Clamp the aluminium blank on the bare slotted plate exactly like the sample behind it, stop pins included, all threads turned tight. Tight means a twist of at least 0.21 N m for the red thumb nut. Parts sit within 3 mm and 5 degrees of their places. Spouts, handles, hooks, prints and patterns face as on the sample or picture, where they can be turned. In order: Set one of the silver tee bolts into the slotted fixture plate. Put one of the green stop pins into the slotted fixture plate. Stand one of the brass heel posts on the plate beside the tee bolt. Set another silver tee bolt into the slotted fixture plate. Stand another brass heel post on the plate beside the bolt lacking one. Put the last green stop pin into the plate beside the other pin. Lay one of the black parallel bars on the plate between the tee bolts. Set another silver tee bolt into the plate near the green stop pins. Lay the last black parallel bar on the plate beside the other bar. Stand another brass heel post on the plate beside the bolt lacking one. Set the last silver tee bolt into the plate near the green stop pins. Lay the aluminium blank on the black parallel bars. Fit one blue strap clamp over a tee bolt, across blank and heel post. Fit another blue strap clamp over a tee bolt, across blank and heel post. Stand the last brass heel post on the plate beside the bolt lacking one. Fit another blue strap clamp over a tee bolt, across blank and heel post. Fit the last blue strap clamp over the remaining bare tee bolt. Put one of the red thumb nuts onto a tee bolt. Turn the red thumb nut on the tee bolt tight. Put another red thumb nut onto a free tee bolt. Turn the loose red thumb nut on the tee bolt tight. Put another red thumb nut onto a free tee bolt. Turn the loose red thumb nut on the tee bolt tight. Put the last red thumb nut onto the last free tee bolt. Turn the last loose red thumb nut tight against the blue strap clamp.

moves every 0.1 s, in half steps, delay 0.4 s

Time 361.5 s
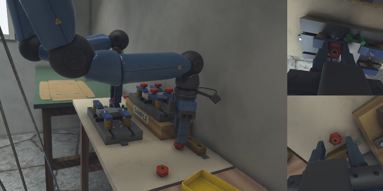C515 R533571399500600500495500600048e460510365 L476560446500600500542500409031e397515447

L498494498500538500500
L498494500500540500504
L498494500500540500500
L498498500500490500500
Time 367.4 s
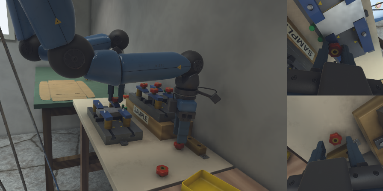C515 R533571399500600500495500600048e460510365 L475560446500600500402500520030e397515447

R502526500500488500500
R502532500500492500500
R500526500
R500516500500500500460 L502500500500502500511
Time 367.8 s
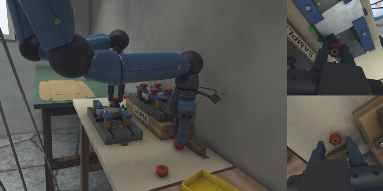C515 R533572399500600500494500600048e460510365 L475560446500600500403500524030e397515447

R500508500500500500460
R500502500500500500460
L500500500500502500500
R498500500500500500460
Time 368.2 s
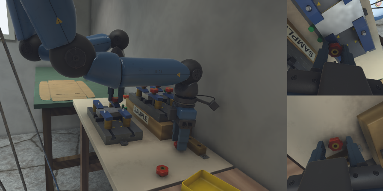C515 R533577399500600500487500599048e461510366 L475560446500600500403500524030e397515447

R498498500500500500469
R500496500 L500498502500498500500
R500482500 L500488514500488500500
R500464500 L502478530500474500507
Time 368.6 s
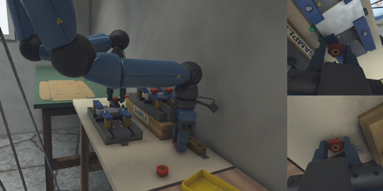C515 R533579399500600500488500599038e461510366 L476560446500600500403500525041e397515447

R500438500 L504480558500448500500
R496418503500498500500 L504488586500424500500
R481414511500494500500 L504494600500412500500
R461422524500486500500 L505498604502408500500
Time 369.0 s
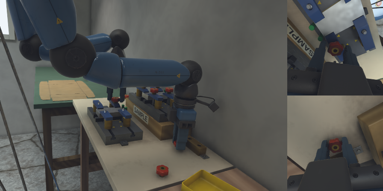C515 R533578399500600500487500599030e461510366 L476559447500600500403500524041e397515448

R433448540500476502500 L507498604502408500500
R411476553500468502500 L507498604502408500500
R399492559498464502500 L505500604502408500500
R395498559500464500500 L505500604502408500500
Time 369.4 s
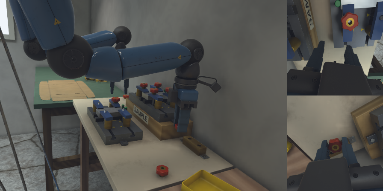C515 R531561400501600500485500599030e459510365 L477556465500600499405500470048e400514451

R395502559500464500500 L507498604502408500500
R399504559500464502500 L506498602500408500500
R413506553500468502500 L506498602500408500500
R429510540500476502500 L506502602502410500500
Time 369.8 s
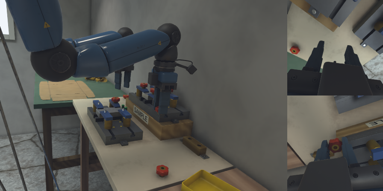C515 R516553409501600500467500595030e450513365 L478556485500600500440500420048e405512458

R453514527500484502500 L506516586502424500500
R476514514502492502500 L505532562502442500500
R491510505502496500500 L503550532502468500500
R496504501500498500500 L499560510
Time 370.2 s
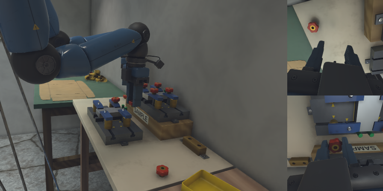C515 R494554421501600499443501582030e441515364 L479556508500600499507499400048e413508468

L500550498
L500534498
L500518498
hold
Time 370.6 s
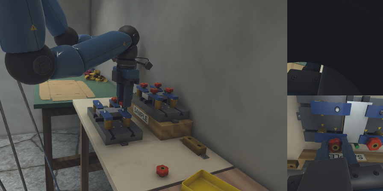C515 R485557426500600500435500576030e439515363 L480563526500600500557500418048e417504476

L500498498500500500500
L500498500
hold
hold
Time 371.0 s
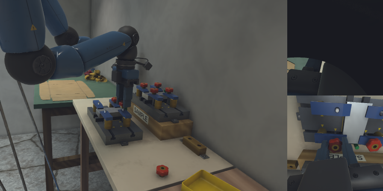C515 R485557426500600500435500576030e439515363 L480571526500600500557500418048e417504476

R502498502
hold
hold
hold
R500502500
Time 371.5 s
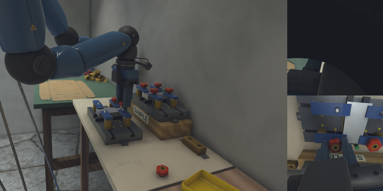C515 R485557426500600500435500576030e439515363 L480571526500600500557500418048e417504476

R498506500
R498508498
R500508498
R500508500
R500508500
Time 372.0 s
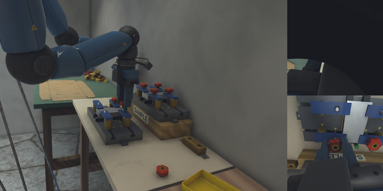C515 R486557426500600500435500576030e439515363 L480571525500600500557500418048e417504476

R500506500
hold
hold
R500504500500550500500
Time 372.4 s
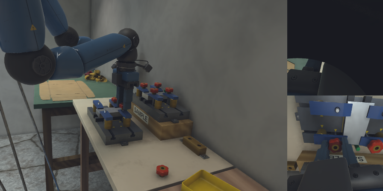C515 R485559426500600500435500576030e439515363 L480571525500600500557500418048e417504476

R500502500500600500500
R500502500500616500500
R500502500500618500500
R500502500500620500500
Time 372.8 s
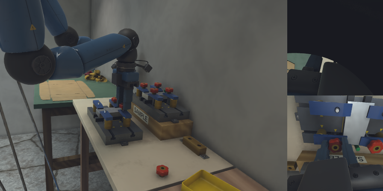C515 R485559426500600500435500576030e439515363 L479571525500600500557500418048e417504476

R500502500500620500500
R500502498500618500500
R500502498500618500500
R500502500500620500500
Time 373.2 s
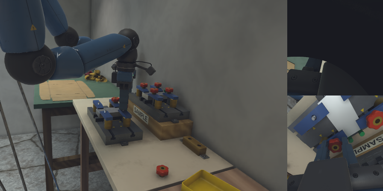C515 R485559426500600500498500600030e439515363 L480571525500600500557500418048e417504476

R500502500500620500500
R500502498500618500500
R500502498500618500500
R500502498498620500500
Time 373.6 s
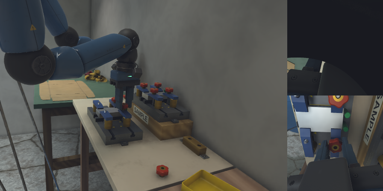C515 R485559426500600500584500555030e439515363 L480571526500600500557500418048e417504476

R500502500498620500500
R500502500500620500500
R500502498500618500500
R500502498500618500500
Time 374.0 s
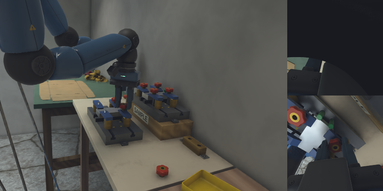C515 R485559426500600501595500469030e439515363 L480571525500600500557500418048e417504476

R500502498500618500500
R500502500500618500500
R500502500500618500500
R500502500500618500500
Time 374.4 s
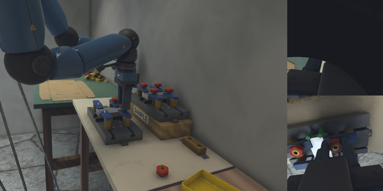C515 R485559426500600500534500406030e439515363 L480571525500600500557500418048e417504476

R500502500500618500500
R500502500500618500500
R500502500500620500500
R500502500500618500500
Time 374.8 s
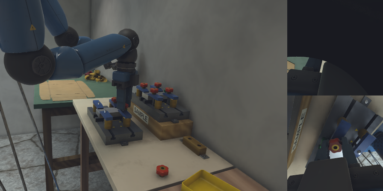C515 R485559426500600500448500415030e439515363 L480571525500600500557500418048e417504476

R500502500500610500510
R500502500500570500509
R500502500500518500500
R500502500500456500500
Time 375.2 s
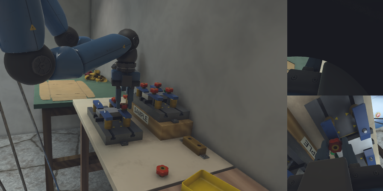C515 R485559426500600500401500488030e439515363 L480571525500600500557500418048e417504476

R500500500500406500500
R500500500500386500500
R498500500500382500500
R498500500500382500500
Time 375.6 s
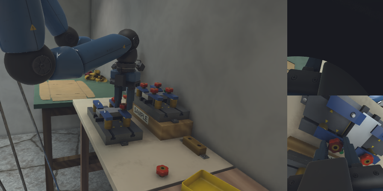C515 R485559426500600500408500538039e439515363 L480571525500600500557500418048e417504476

R500498500500384500500
R500498500500384500500
R500500500500382500500
R500500500500382500500
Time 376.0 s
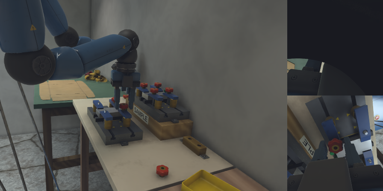C515 R485559426500600500404500471039e439515363 L480571526500600500557500418048e417504476

R500498500500382500500
R500498500500382500500
R500500500498384500500
R500500500498384500500
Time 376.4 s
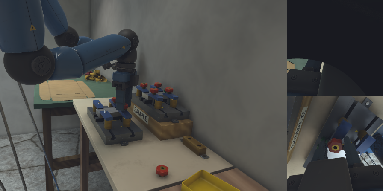C515 R485559426500600500473500404039e439515363 L480571525500600500557500418048e417504476

R500498500500382500500
R500500498500382500500
R500500498500384500500
R500498500500384500500
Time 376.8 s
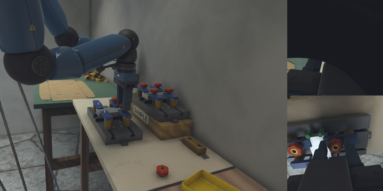C515 R485559426500600500549500413039e439515363 L480571525500600500557500418048e417504476

R500498500500382500500
R500500500500382500500
R500500500500382500500
R500500500500382500500
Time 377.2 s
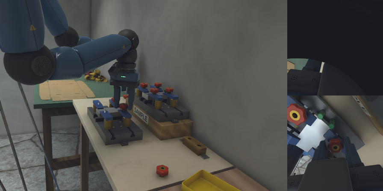C515 R485559426500600500600500495039e439515363 L480571525500600500557500418048e417504476

R500498500500384500500
R500498500500384500500
R500500500500382500500
R498500500500382500500
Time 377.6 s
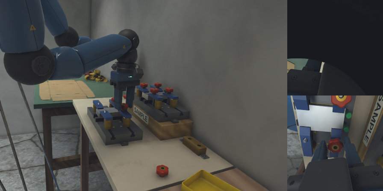C515 R485559426500600500566500575039e439515363 L480571526500600500557500418048e417504476

R498500500500390500461
R500500498500432500500
R500500498500484500500
R500498500500544500500
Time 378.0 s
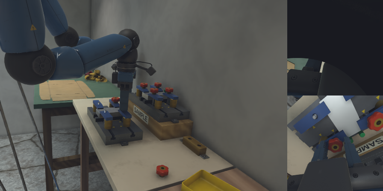C515 R486559426500600500482500598039e439515363 L480571525500600500557500418048e417504476

R500498500500594500500
R500500500500614500500
R500500500500618498500
R500500500500618498500
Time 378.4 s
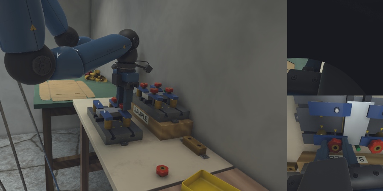C515 R485559426500600500437500577030e439515363 L480571525500600500557500418048e417504476

R500500500500618500500
R500500500500618500500
R500500500500618500500
R500500500500616500500
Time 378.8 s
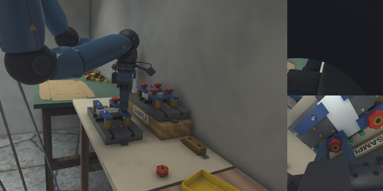C515 R485559426500600500499500600030e439515363 L480571525500600500557500418048e417504476

R500500500500616500500
R500500500500618500500
R500500500500618500500
R500500500500618500500
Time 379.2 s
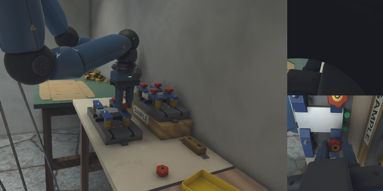C515 R485559426500600500585500553030e439515363 L480571525500600500557500418048e417504476

R500500500500618500500
R500500500500618500500
R500500500500616500500
R500500500500616500500
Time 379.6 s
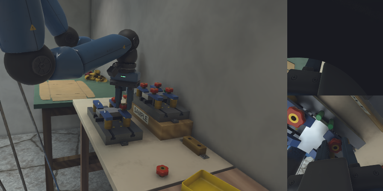C515 R485559426500600500595500468030e439515363 L480571525500600500557500418048e417504476

R498500500500618500500
R498500500500618500500
R500500500500618500500
R500500498500618500500
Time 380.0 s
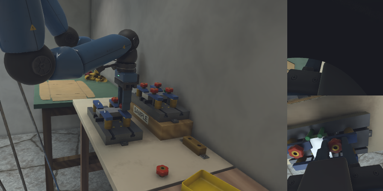C515 R486559426500600500534500406030e439515363 L480571525500600500557500418048e417504476

R500500498500618500500
R500500500500618500500
R500500500500610500500
R500500500500568500500
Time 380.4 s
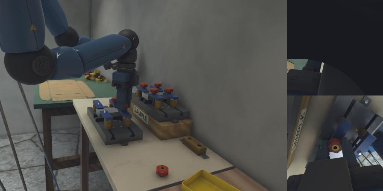C515 R485559426500600500458500409030e439515363 L480571525500600500557500418048e417504476

hold
R500500500500504500500
hold
hold
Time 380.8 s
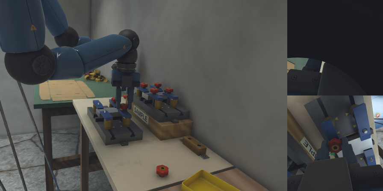C515 R485559426500600500401500486030e439515363 L480571525500600500557500418048e417504476

R500500500500550500500
R500500500500592500510
R500500500500566500509
R500500500500516498500
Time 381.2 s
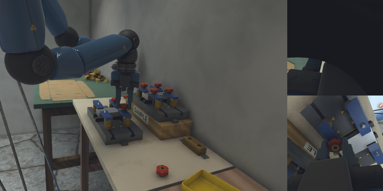C515 R485559426500600500400500496030e439515363 L480571525500600500557500418048e417504476

R500500500500454498500
R498500500500406500500
R500498500500386502500
R500498500500382502500
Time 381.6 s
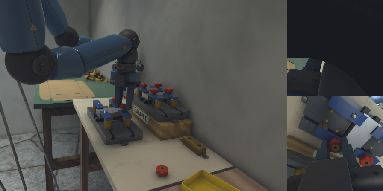C515 R485559426499600500408500539030e439515363 L480571525500600500557500418048e417504476

R500500500500382500500
R500500498500382500500
R500500498500384500500
R500500500500384500500
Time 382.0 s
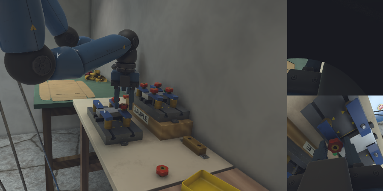C515 R485559426500600500402500482039e439515363 L480571525500600500557500418048e417504476

R498498500500382500500
R500498500500382502500
R500500500500384502500
R500500500500382500500
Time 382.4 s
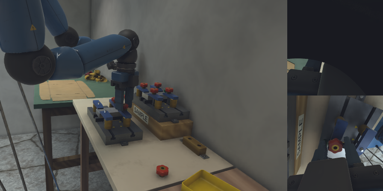C515 R485559426500600500452500412039e439515363 L480571525500600500557500418048e417504476

R500500500500382500500
R500500500500382500500
R500500500500384500500
R500500500500384500500
